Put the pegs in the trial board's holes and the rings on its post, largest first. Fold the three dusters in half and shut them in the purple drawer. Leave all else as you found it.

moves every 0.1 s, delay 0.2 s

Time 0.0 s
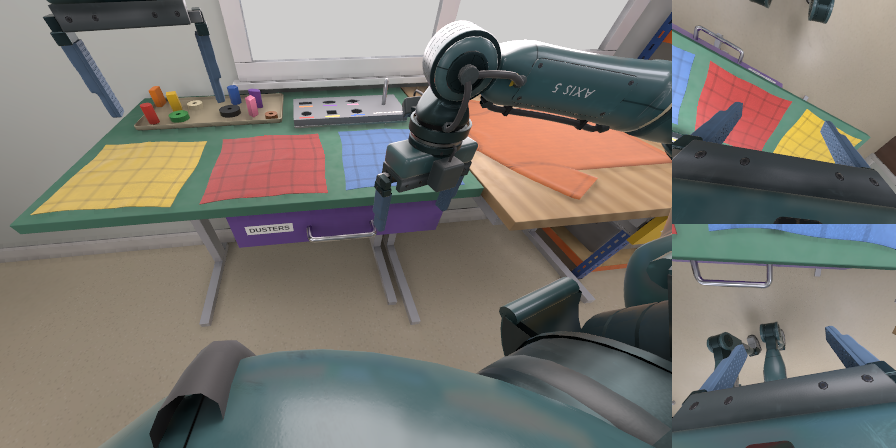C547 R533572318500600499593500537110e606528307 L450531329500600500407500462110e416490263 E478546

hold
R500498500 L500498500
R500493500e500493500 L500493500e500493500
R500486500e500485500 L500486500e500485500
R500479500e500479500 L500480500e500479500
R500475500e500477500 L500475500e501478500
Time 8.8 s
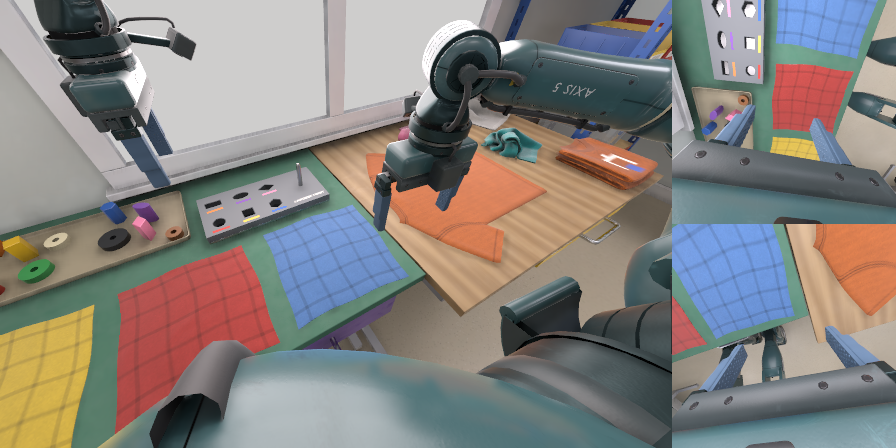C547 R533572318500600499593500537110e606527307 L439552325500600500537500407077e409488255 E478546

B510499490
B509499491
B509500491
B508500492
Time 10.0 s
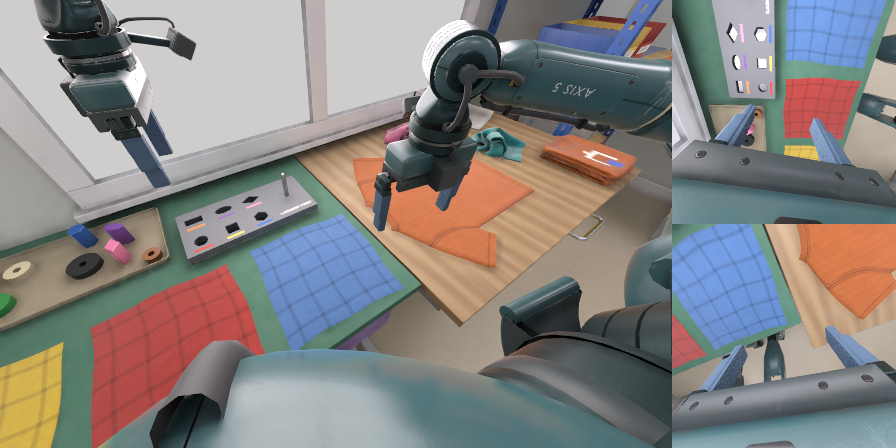C547 R533572318500600499593500537110e606527307 L439552325500600500537500407077e409488256 E478546

B501500499
B502500499
B502500498
B503500497
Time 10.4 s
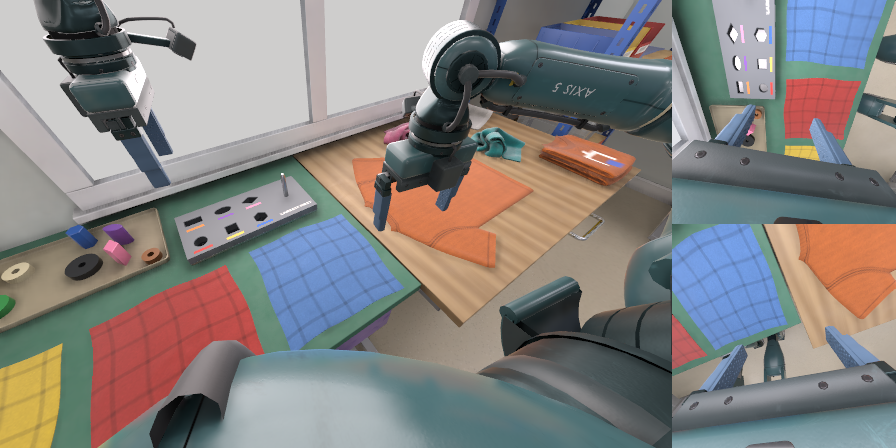C547 R533572318500600499593500537110e606527307 L439552325500600500537500407077e409488256 E478546

B503500496
B504500496
B504500496
B505499496
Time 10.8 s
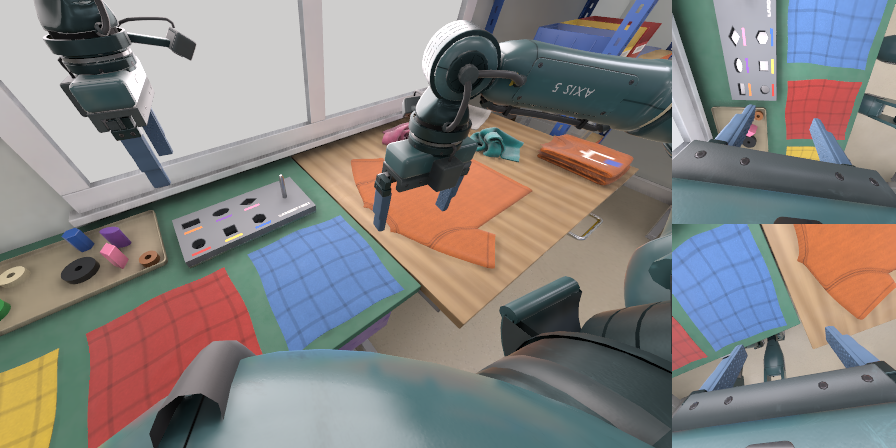C547 R533572318500600499593500537110e606527307 L439552325500600500537500407077e409488256 E478546

B505499495
B505499495
B505500494
B506500494
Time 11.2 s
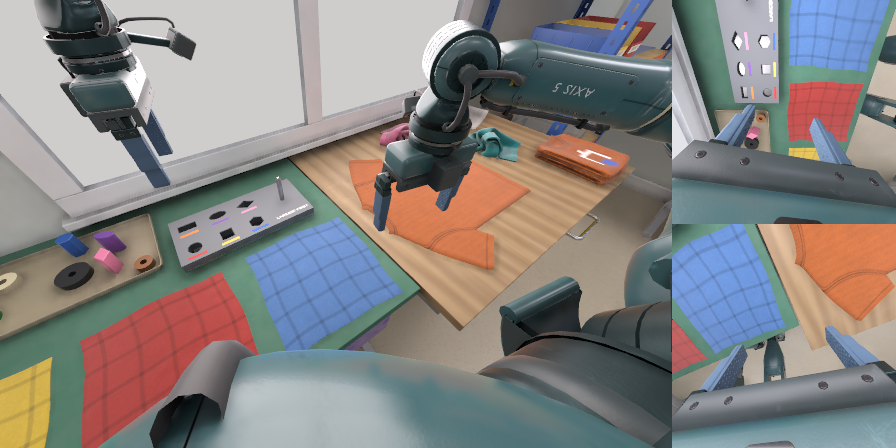C547 R533572318500600499593500537110e606527307 L439552325500600500537500407077e409488256 E478546

B506500494
B505500495
B497499503
B491498509
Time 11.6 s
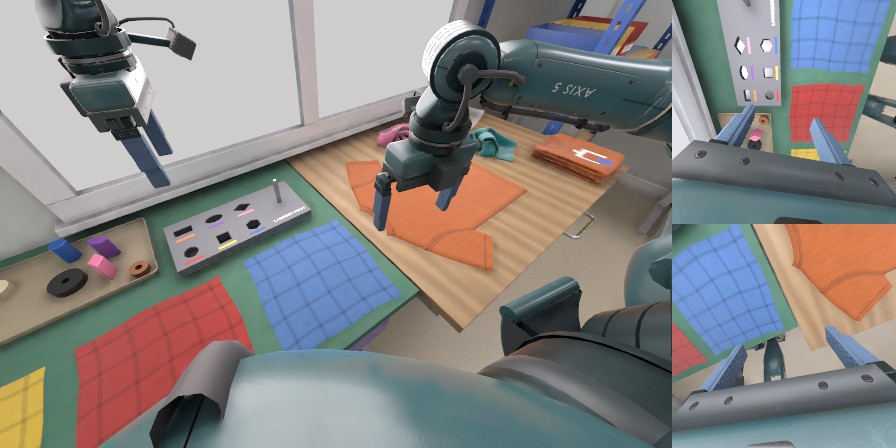C547 R533572318500600499593500537110e606528307 L439552325500600500537500407077e409488256 E478546

B490498511
hold
hold
hold
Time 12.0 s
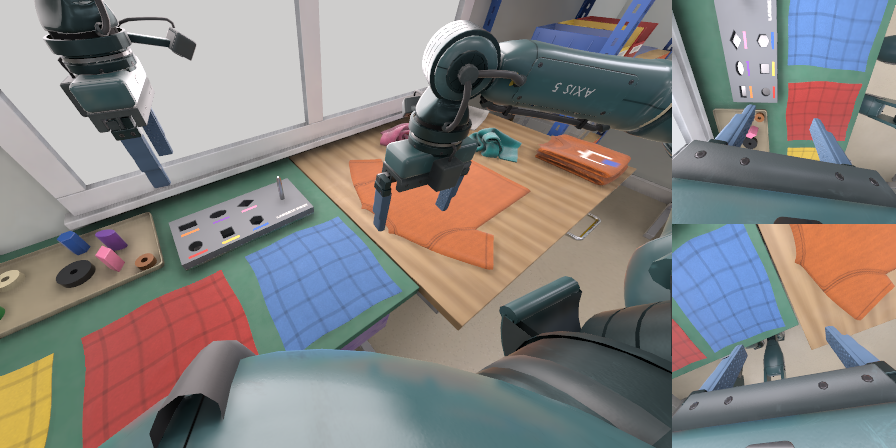C547 R533571318500600500593500537110e606528307 L439552325500600501537500407077e409488257 E478546

hold
hold
hold
hold
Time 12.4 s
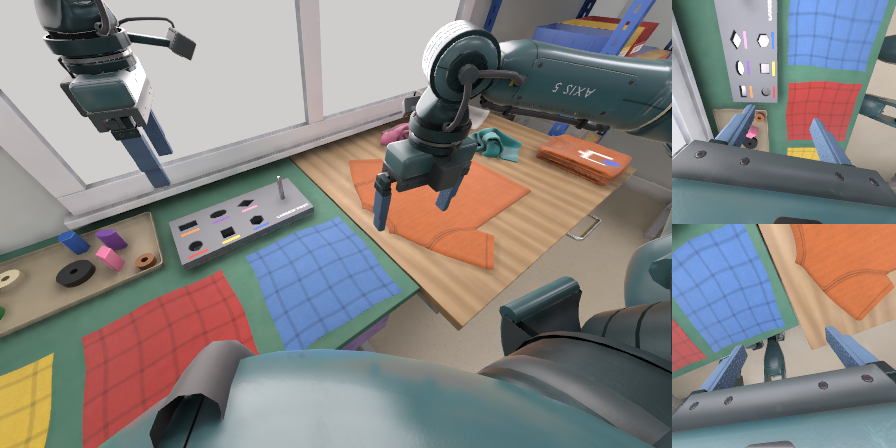C547 R533572318500600499593500537110e606527307 L439552325500600500537500407077e409488256 E478546

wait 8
B498500502
B496500504
B495500505
B496501504
B501500499 E502500
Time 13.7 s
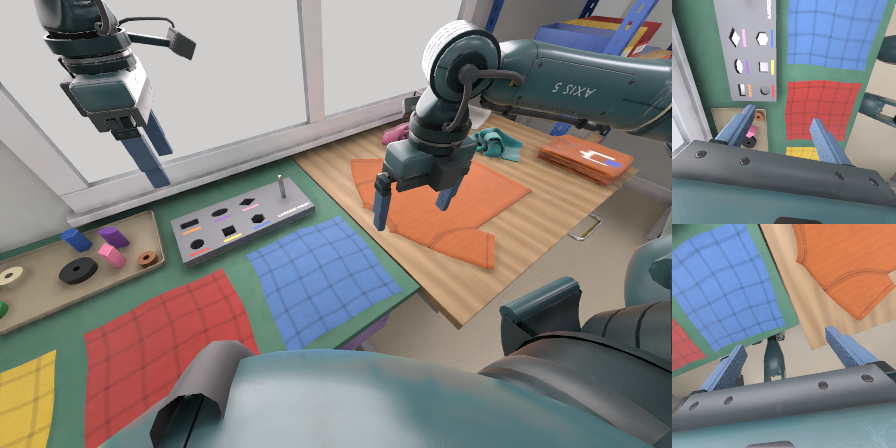C547 R533572318500600499593500537110e606527307 L439552325500600500537500407077e409488257 E478546

E518498
E547495
E582491
E612487
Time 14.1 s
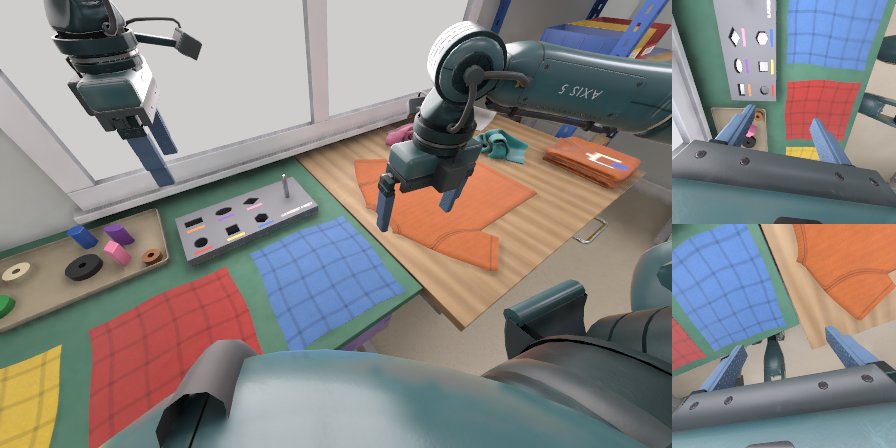C547 R536572317500600499594500534110e609527303 L442552327500600500534500406077e410488258 E479546

E629486
E628486
E609488
E576491
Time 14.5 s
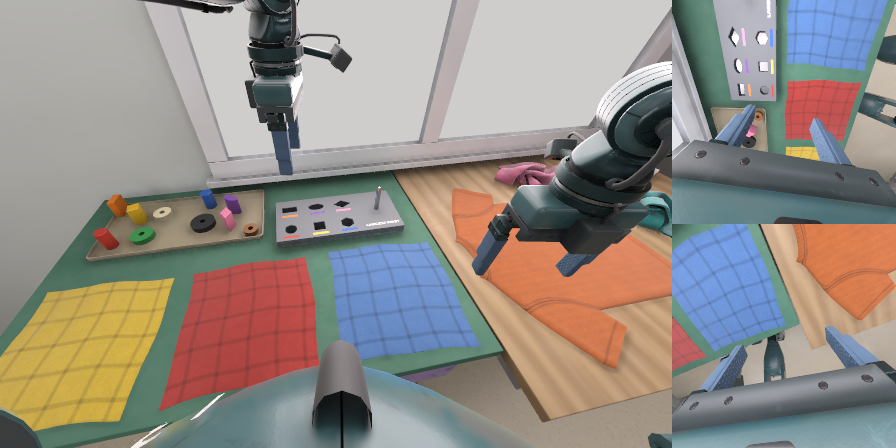C544 R572573292500600499600500490110e632529249 L492553342500600500490500400077e433489294 E505543

hold
hold
hold
hold
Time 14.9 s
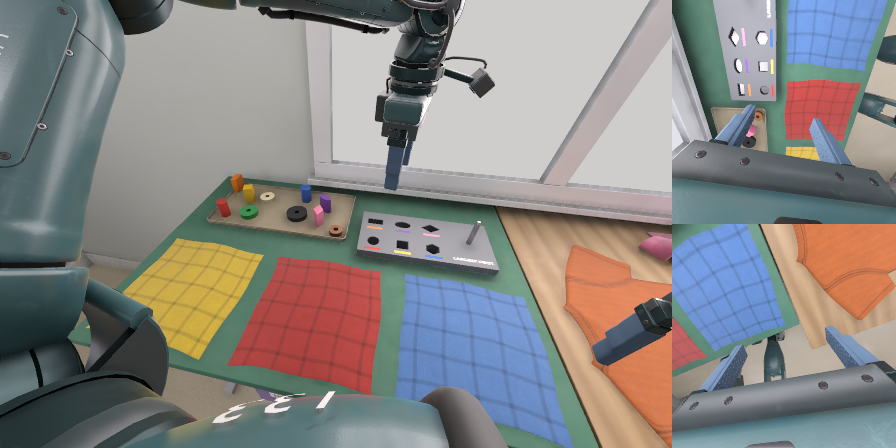C542 R590574266500600499591500459110e633530206 L530554338500600500459500409077e459490312 E523541

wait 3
L499501501500499500500
L498502502501497499500
L497504504501493498500
L495505506502489498497
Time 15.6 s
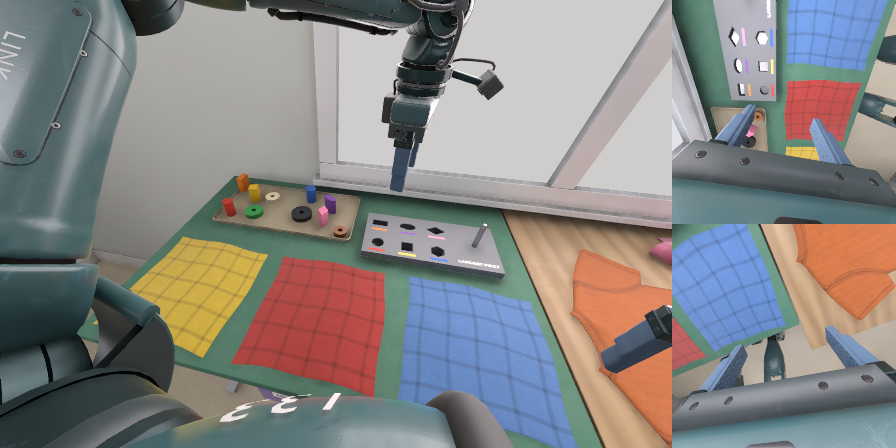C541 R591574265500600499591500458110e633530204 L531554338500600500459500409077e460490312 E524541

L493508508503486498500e490502502
L492509510504484497500e487505505
L491510511504482496500e486504504
L491511510504481496500e487503503
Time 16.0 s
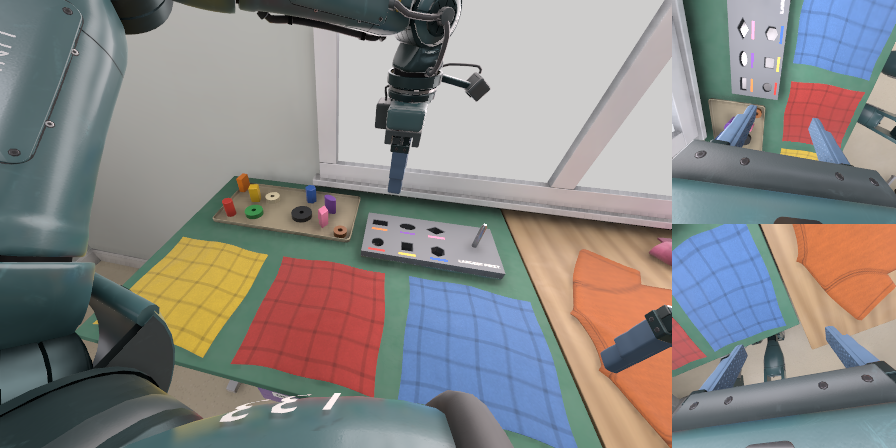C541 R591574265500600499591500458110e633530204 L529556341503600503472504404074e457490313 E524541

L491510510504481496500e488502502
L491510511504481496497e488505504
L491510512504482496500e487509506
L490511511503482496500e488509506
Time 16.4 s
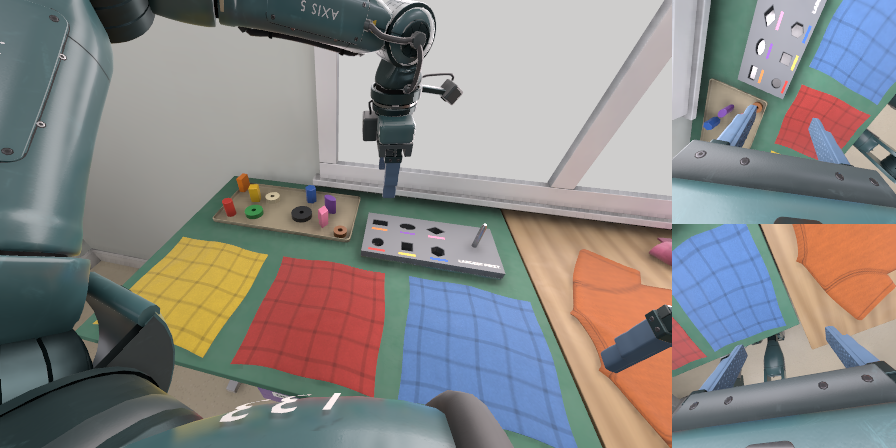C541 R591574265500600499591500458110e633530204 L525561345507599510499510401074e452492314 E524541

L490510511503482497500e490507504
L490510511504481497500e490508505
L491510511504481496500e491507504
L490511511504481496496e491506503
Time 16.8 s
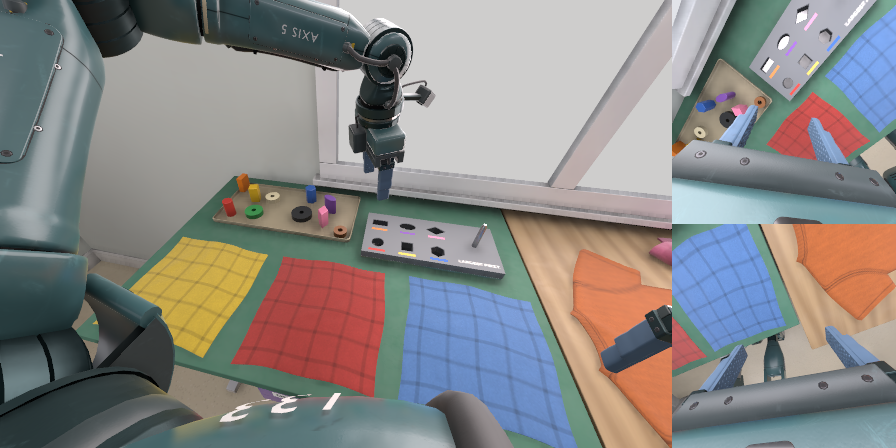C541 R591574265500600499591500458110e633530204 L521565350508598517526514404071e447495316 E524541

L490510511504482496500e493505502
L490510511504482497500e492507503
L490510511504481497500e492512506
L489510511504481496500e492512506
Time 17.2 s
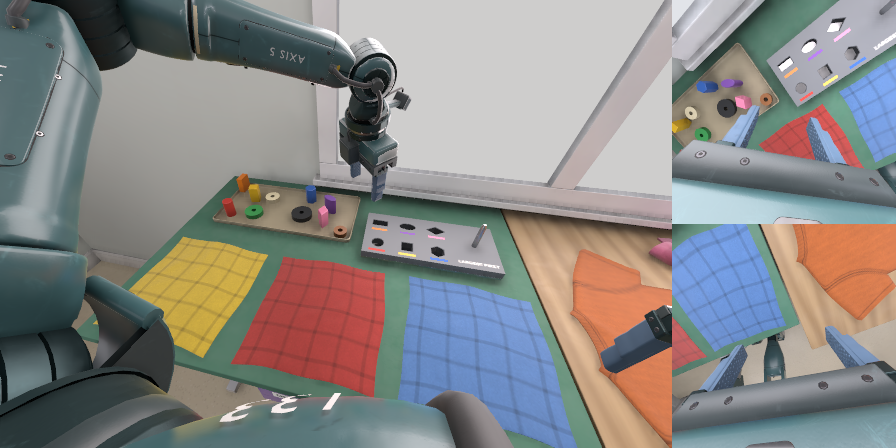C541 R591574265500600499591500458110e633530204 L517569354508597525551517416067e443498318 E524541

L489510511504481496500
L490510511504482496496e496506502
L490510510504482497500e497507503
L489510510504481497500e496509504
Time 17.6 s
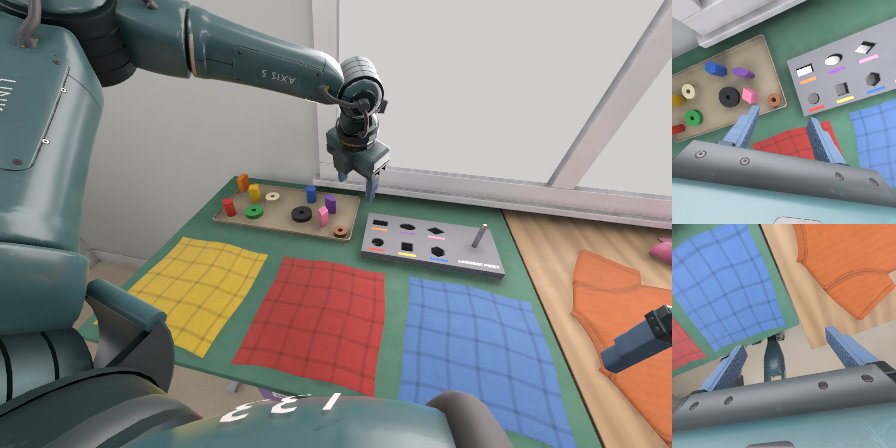C541 R591574265500600499591500458110e633530204 L513574359506595532573518434067e440502320 E524541

L489510510504481496500e497508504
L489510511504481496500e497510504
L489510511503481496500
L489510511503482496497
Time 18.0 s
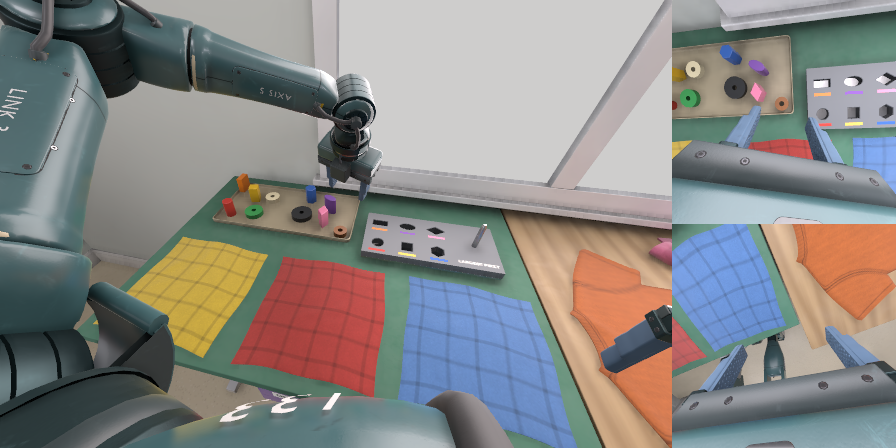C541 R591574265500600499591500458110e633530204 L509578363501592538588517456063e439505321 E524541

L489510510504482497500e498512505
L489510510504482497500e498515506
L489510510504481496500e500510504
L489510510504481496497
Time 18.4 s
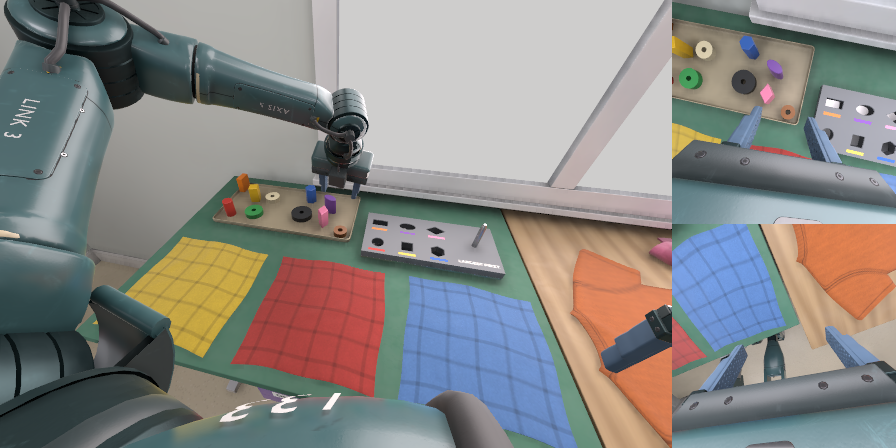C541 R591574265500600499591500458110e633530204 L504582368495591542597513482060e438509323 E524541

L489510510504481496500
L489510510504482497500
L489510510504482497500
L490509509504483497500
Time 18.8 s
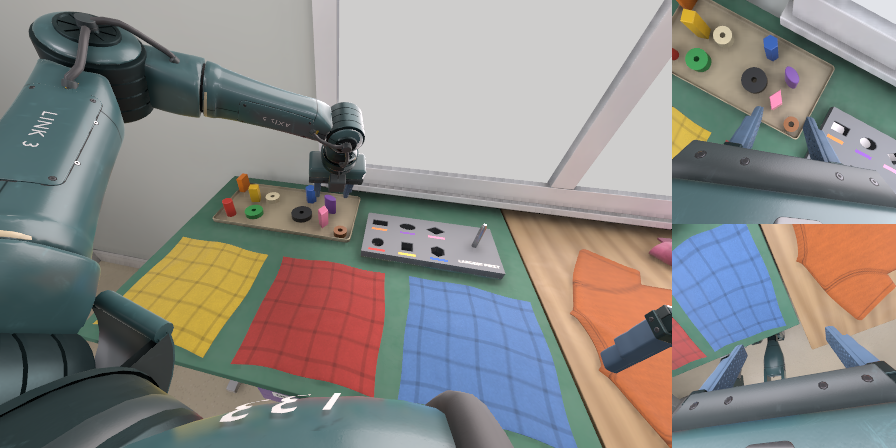C541 R591574265500600499591500458110e633530204 L500586372489589545599508510057e438513324 E524541

L491508508503485497500
L492507506502487497497
L494505505502491498500
L497503503501495499500
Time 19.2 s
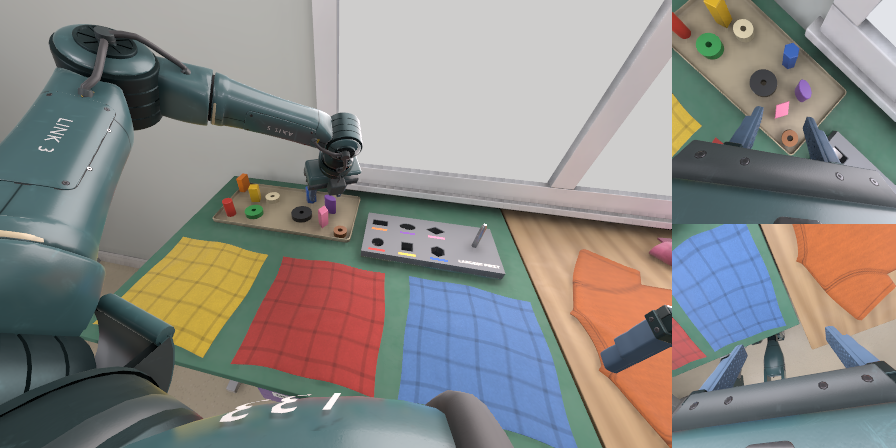C541 R591574265500600499591500458110e633530204 L495590376481587546594502534057e440515325 E524541

hold
L500500500500499500500
hold
hold
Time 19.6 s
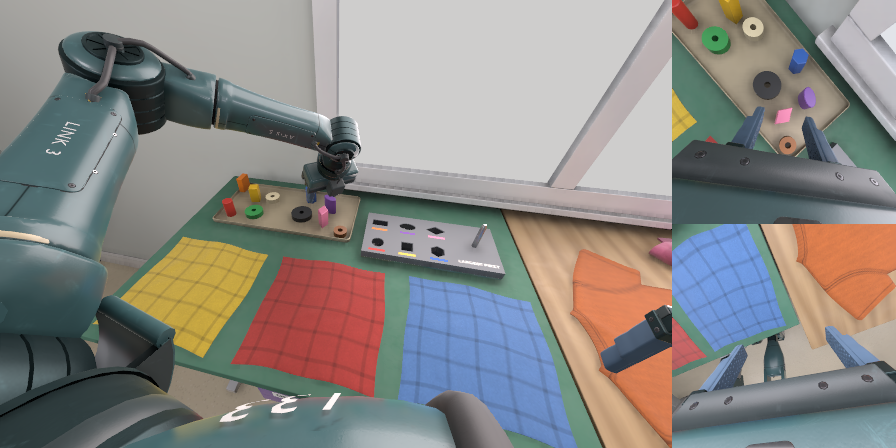C541 R591574265500600499591500458110e633530204 L494592377479587545591500542054e440516326 E524541

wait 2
L500501500
L500503501500501500500
L500508502
L500513503500502500494
L500520504500503500500
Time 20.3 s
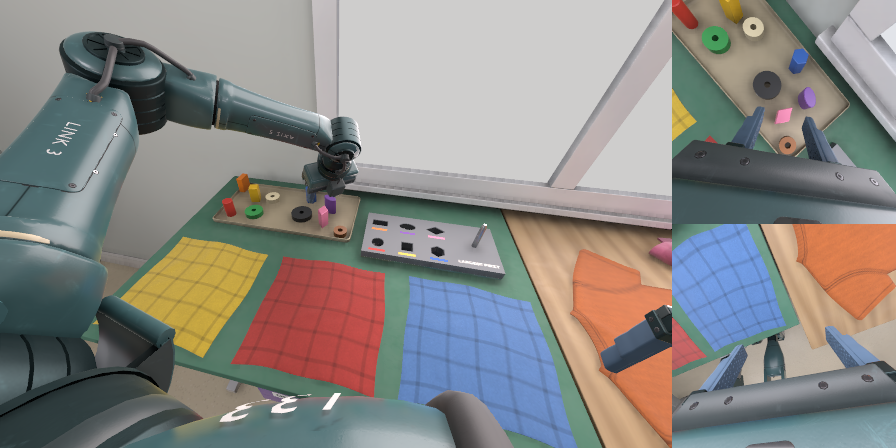C541 R591574265500600499591500458110e633530204 L494592377479587545591500542054e440517326 E524541

L500524505500503500496e499518504
L500526504500503500500e498520504
L500525504e500516503
L500521502500502500500
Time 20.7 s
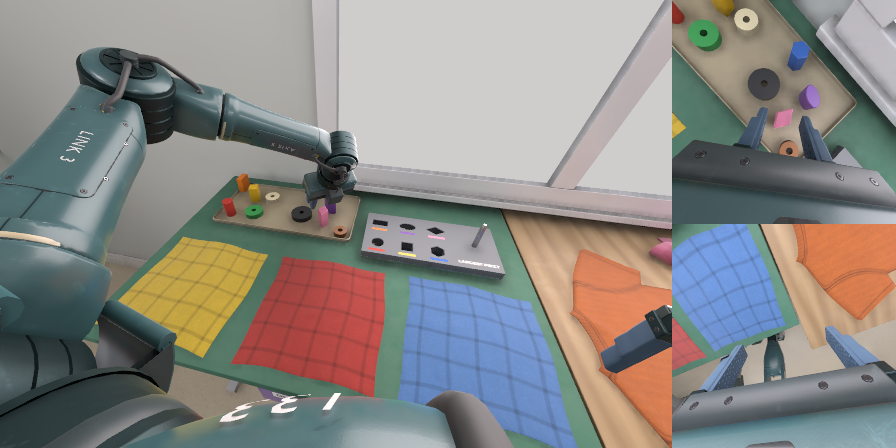C541 R591574265500600499591500458110e633530204 L494599379480587546592500539045e441521327 E524541

L500517501500501500500
L500510501
L500506500
hold
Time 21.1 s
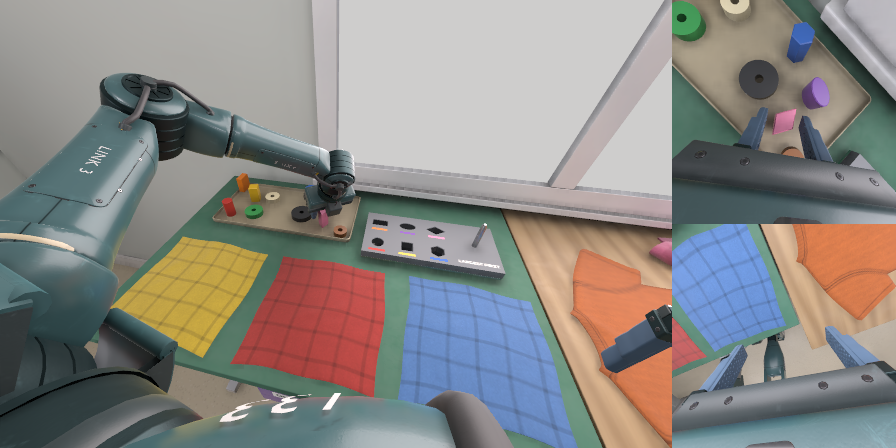C541 R591574265500600499591500458110e633530204 L494608380482587546593500537045e441527328 E524541

L500500500
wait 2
L500500500500500500460
L500500500500500500460
L500500500500500500460
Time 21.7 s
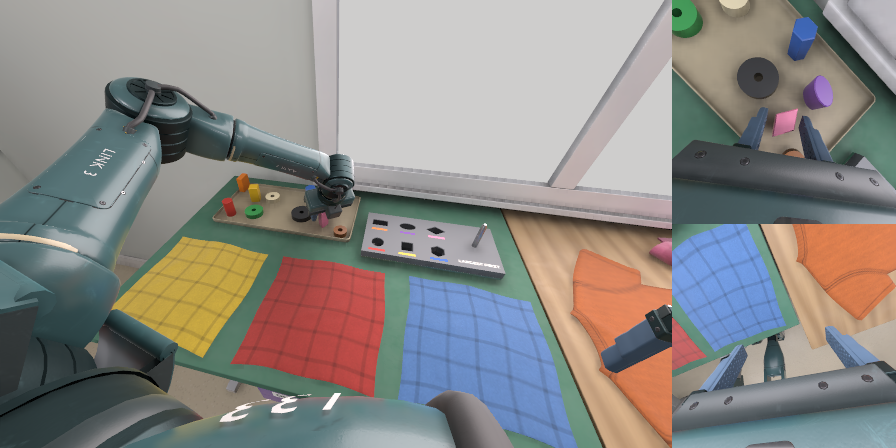C541 R591574265500600499591500458110e633530204 L494610380482587546593500537045e442528328 E524541

L500500500500500500465
hold
hold
hold
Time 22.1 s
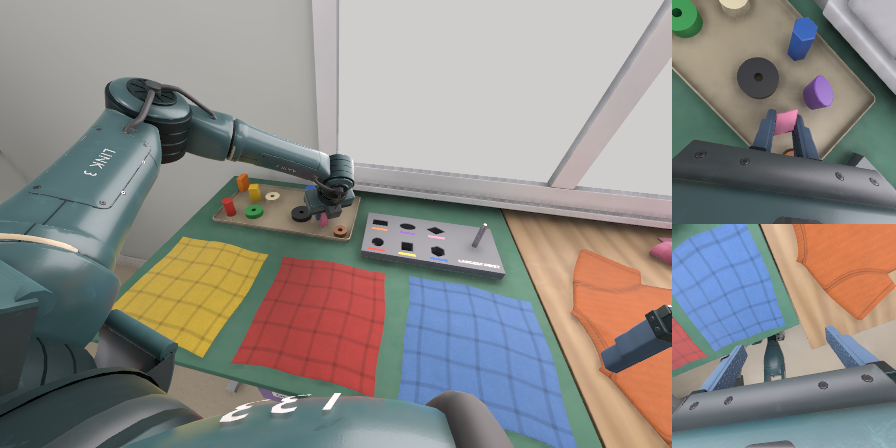C541 R591574265500600499591500458110e633530204 L494610380482587546593500537023e442528328 E524541

hold
L500496500
L500492500
L501484500500501500500
L503478499500502500500
L507476498500505500500
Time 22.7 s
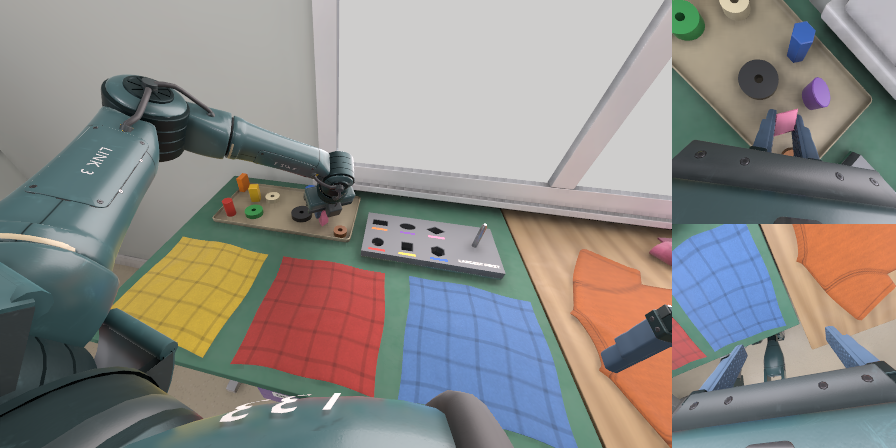C541 R591574265500600499591500458110e633530204 L494607380482587546593500537023e441527328 E524541

L512479498500508500500
L517486497500512500500
L521493496500515500500
L524498495500517500500
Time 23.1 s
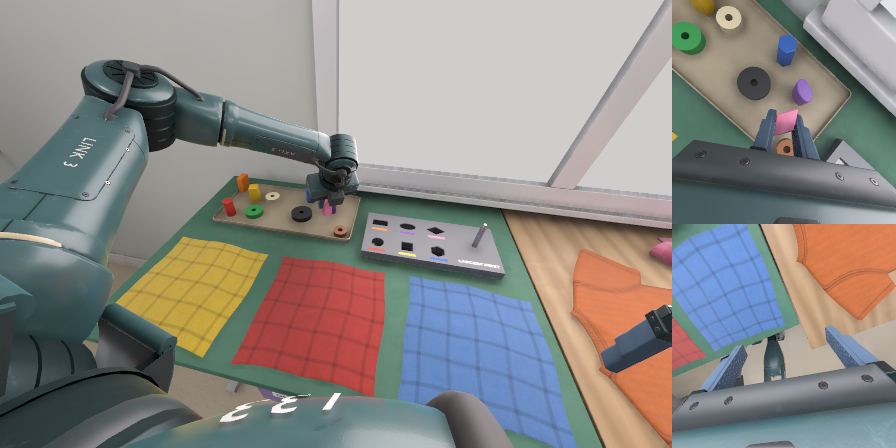C541 R591574265500600499591500458110e633530204 L497598379486587548596500528023e440523327 E524541

L525500495500517500500e506496500
L525501495500518500500
L525501495500518500500
L525501495500518500500
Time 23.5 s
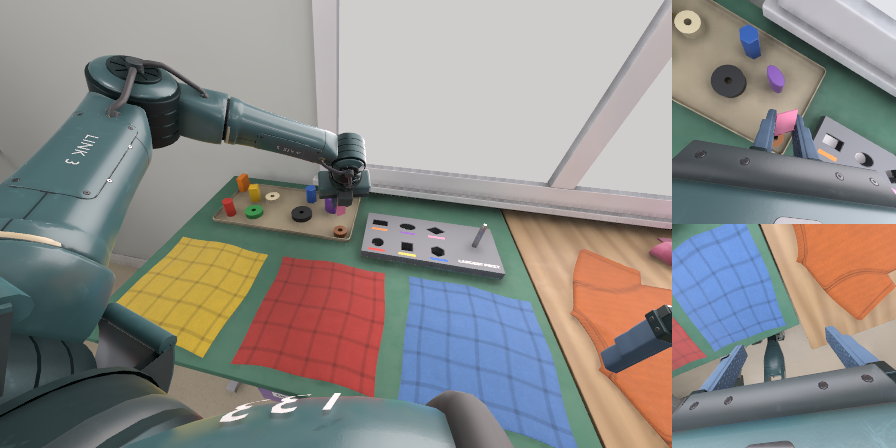C541 R591574265500600499591500458110e633530204 L507598377498587550600500505023e442522327 E524541

L525501495500518500500
L525501494500518500500
L525501494500518499500
L525501494500518499500
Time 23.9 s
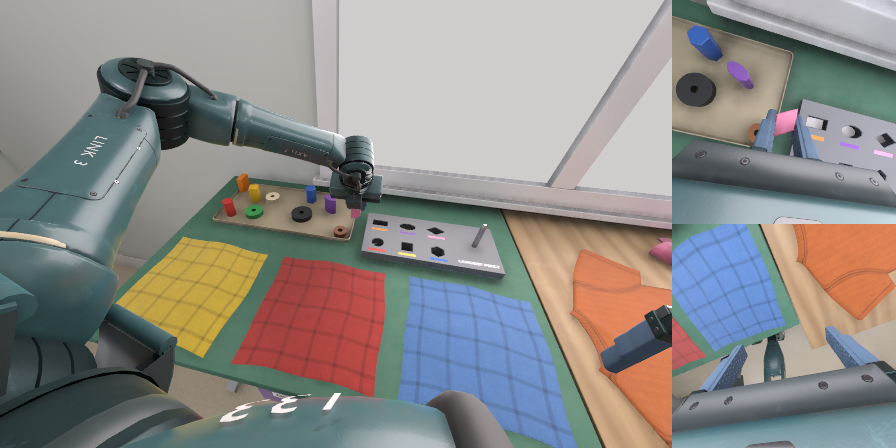C541 R591574265500600499591500458110e633530204 L518598375510587549598501478023e444522328 E524541

L525501494500518500500
L525501493500518500500
L525500493500518500500
L525501494500518500500e511503501
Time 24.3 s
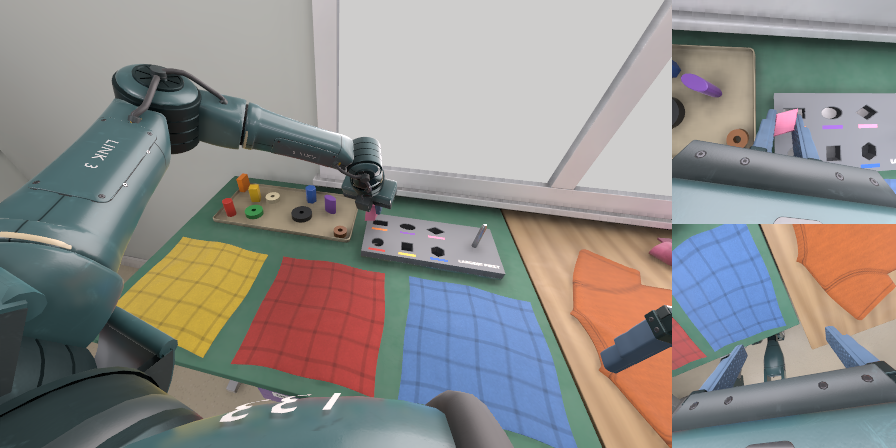C541 R591574265500600499591500458110e633530204 L528599372523587544589500454023e447524328 E524541

L525501494500518500500e511501500
L525501493500518500500e512505501
L524500493500518500500e510507501
L524501493500518499500
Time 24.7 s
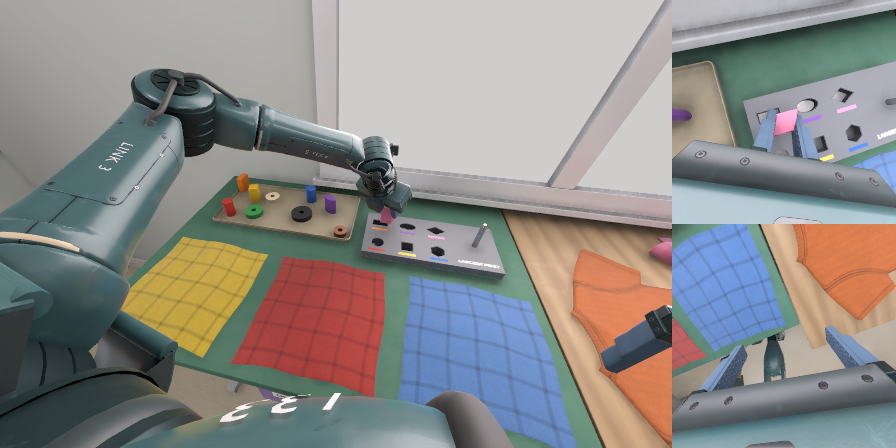C541 R591574265500600499591500458110e633530204 L539599369533587537574500433023e451525329 E524541

L524501493500518499500
L523501492500517500500
L523500493500517500500
L520501494500515500500
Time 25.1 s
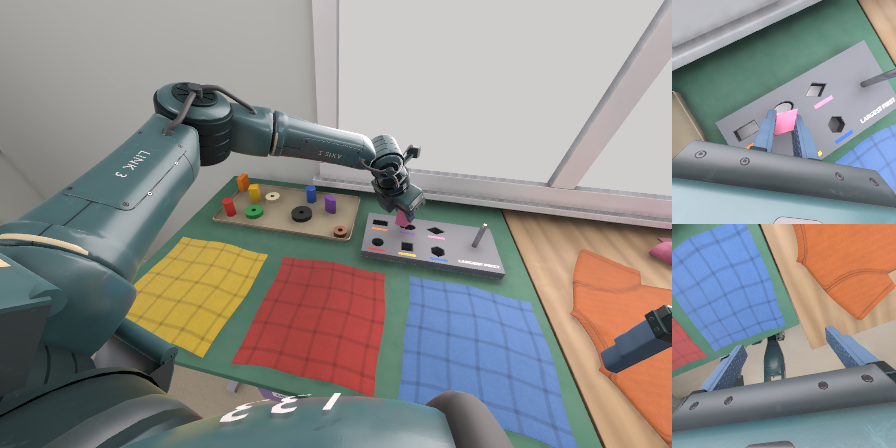C541 R591574265500600499591500458110e633530204 L549599366542586527554500416023e456529329 E524541

L516501495500513500500
L511500496500509500500
L506500498500505500500
hold
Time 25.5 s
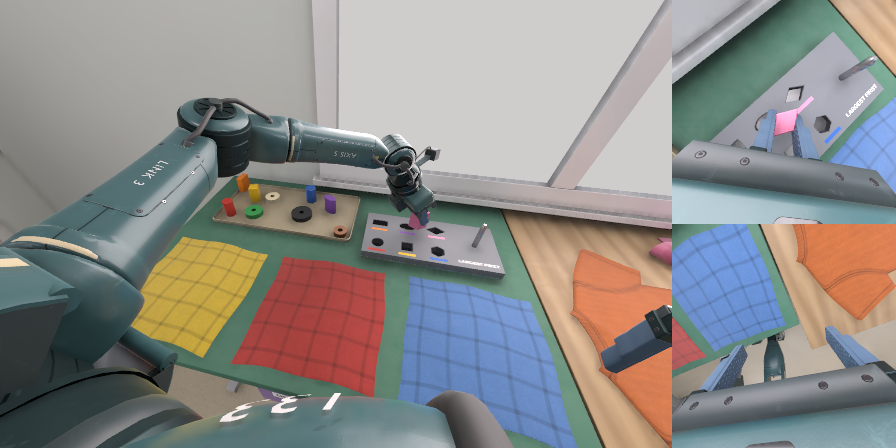C541 R591574265500600499591500458110e633530204 L556600364547587518536500407023e461533329 E524541

L501500499
hold
hold
L501500501
L503501501
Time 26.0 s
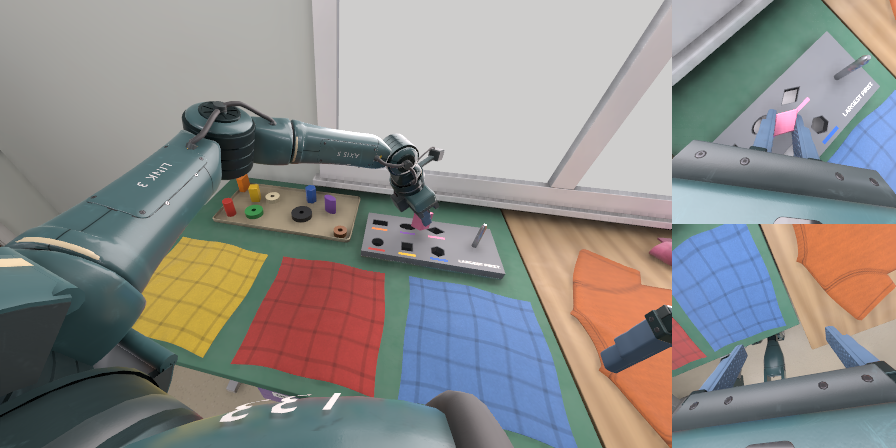C541 R591574265500600499591500458110e633530204 L557600363547587517534500406023e462534329 E524541

L507502501500501500500
L512503502
L517504503
L521505503500501500500
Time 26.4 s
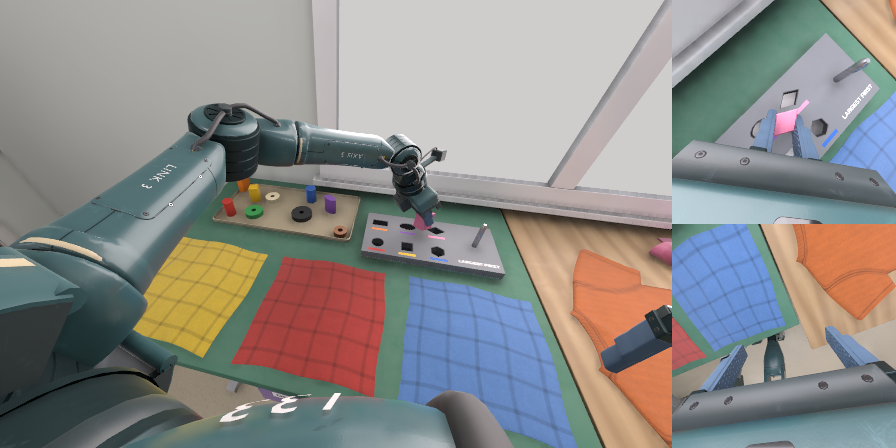C541 R591574265500600499591500458110e633530204 L559600364547587516533500406023e464535329 E524541

L520504503
L516504502501501500500
L509502502
L505501501
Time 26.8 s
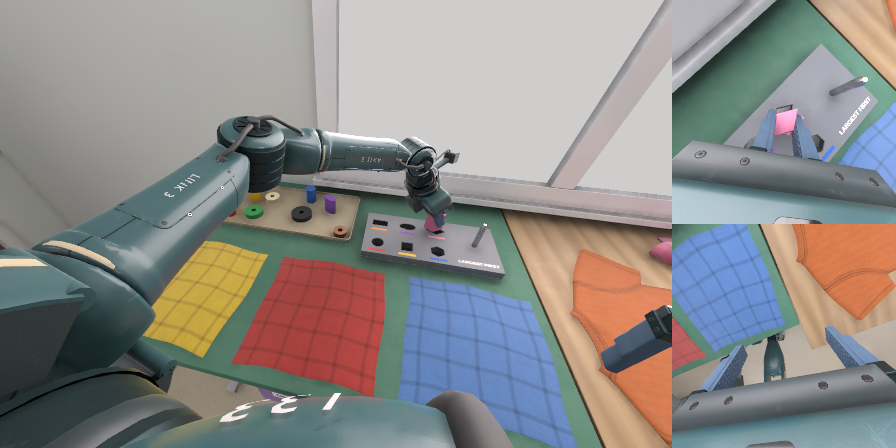C541 R591574265500600499591500458110e633530204 L567602365547587515532500405023e473538327 E524541

hold
hold
hold
hold
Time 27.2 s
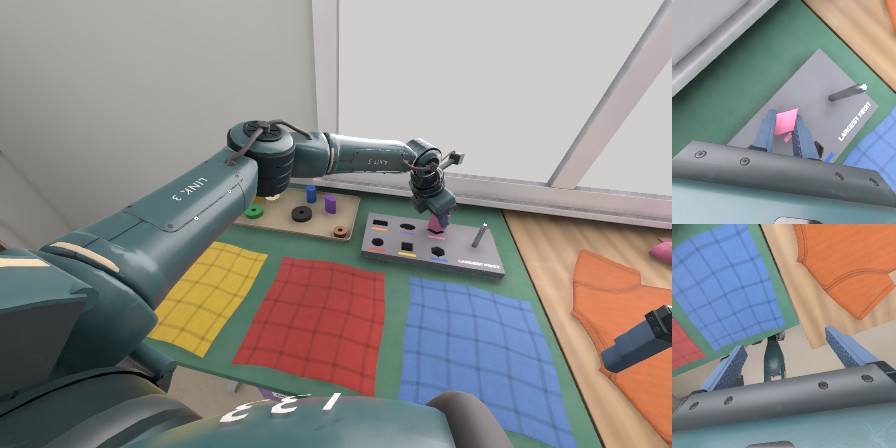C541 R591574265500600499591500458110e633530204 L569603365548587516531500405023e476539326 E524541

L500502500
L500504500
L500506500
L500506500
L500505500
L500505500
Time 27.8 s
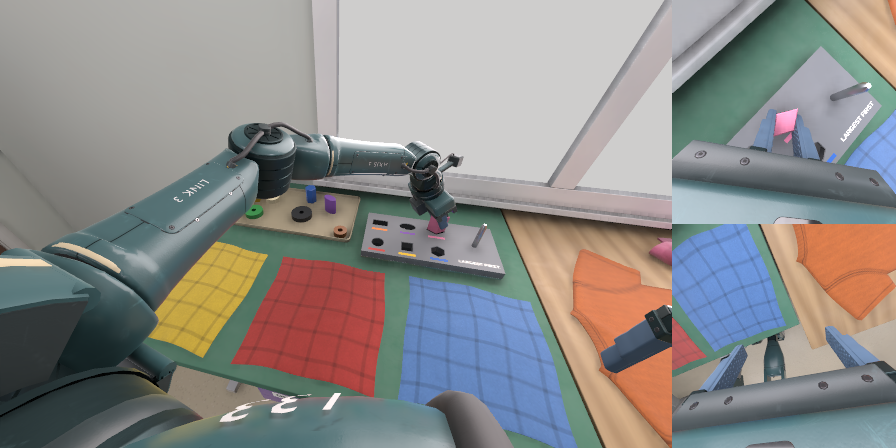C541 R591574265500600499591500458110e633530204 L569604365548586516531500405023e476540326 E524541

L500505500
L500506500
L500505500
L500505500
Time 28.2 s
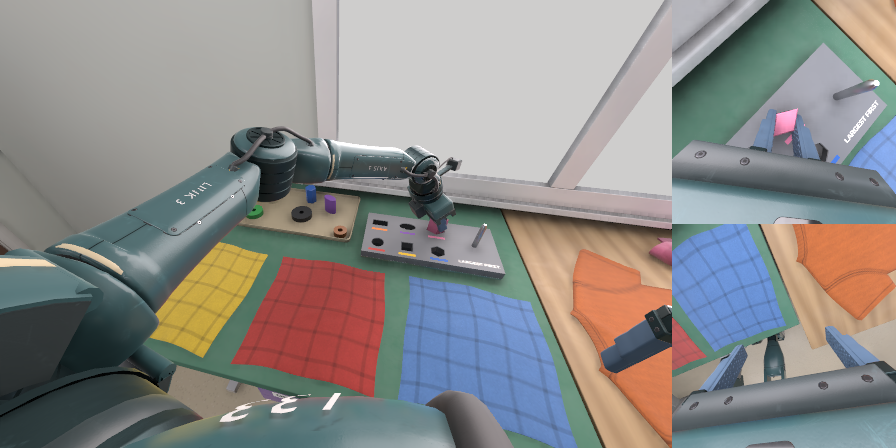C541 R591574265500600499591500458110e633530204 L569606365548586516531500405022e476541326 E524541

L500505500
L500506500
L500505500
L499507500
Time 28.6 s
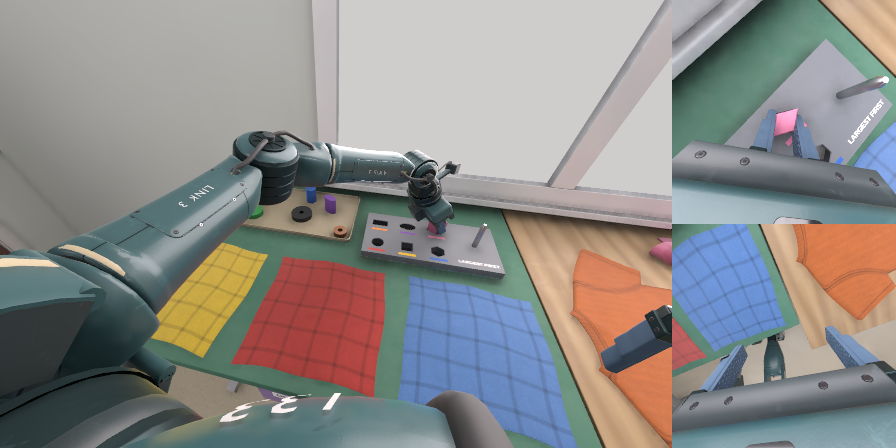C541 R591574265500600499591500458110e633530204 L569609365548586516531500405023e477543325 E524541

L499508500
L500501500
hold
hold
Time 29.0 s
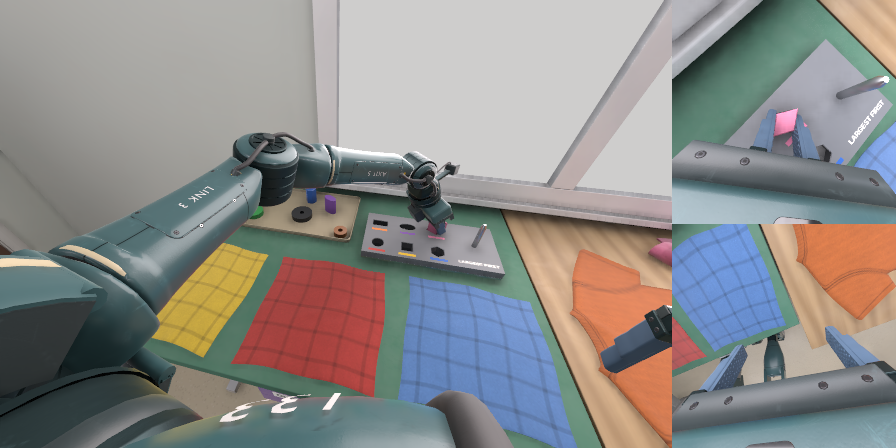C541 R591574265500600500591500458110e633530204 L570609365548586516532500405022e477543326 E524541

hold
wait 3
L499501500
L499502500
L499503500
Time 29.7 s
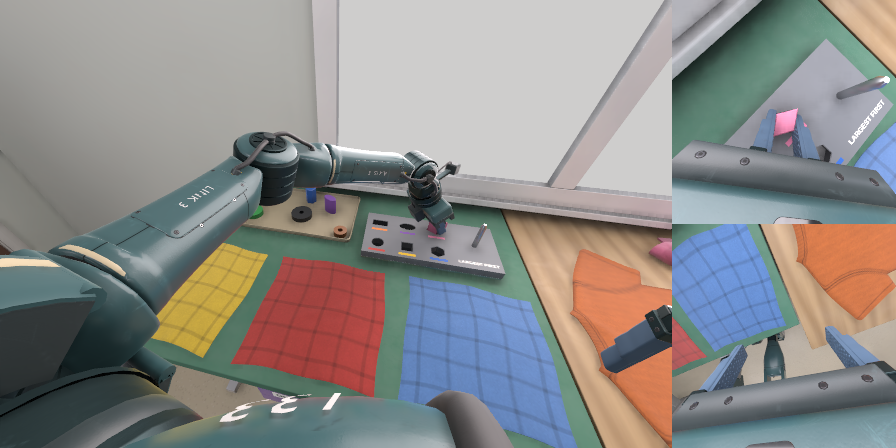C541 R591574265500600499591500458110e633530204 L569609365548586516531500405022e477543325 E524541

L500504500
L500505500
L500506500
L500507500
L500508500
L500509500
hold
L500510500
hold
L500501501500500500500
hold
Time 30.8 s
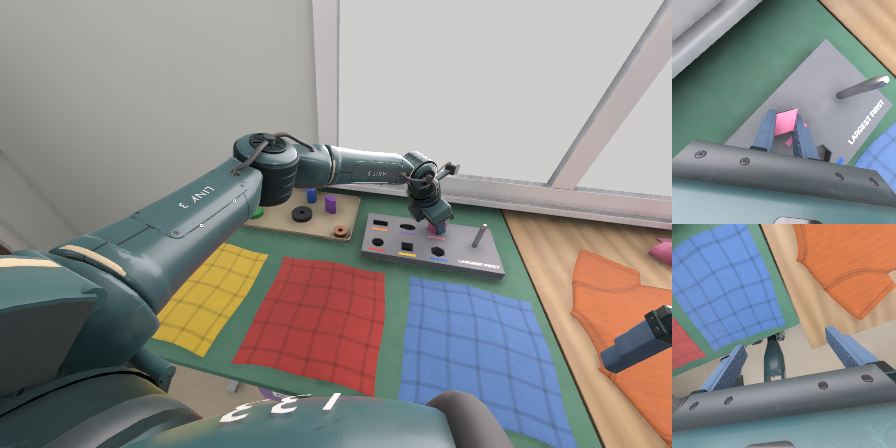C541 R591574265500600500591500458110e633530204 L570609366548586516532500405022e477543326 E524541

hold
L500501500
hold
hold
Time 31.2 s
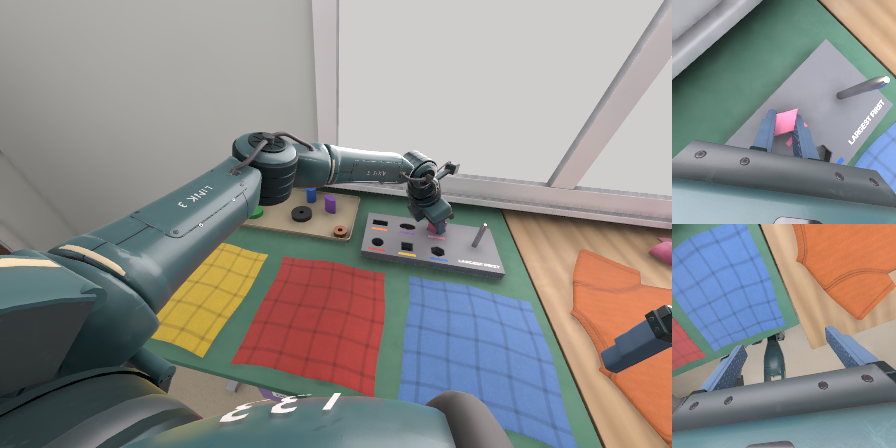C541 R591574265500600499591500458110e633530204 L569609365548586516531500405022e476543326 E524541

L500501500500500501517
hold
hold
hold
L500500500
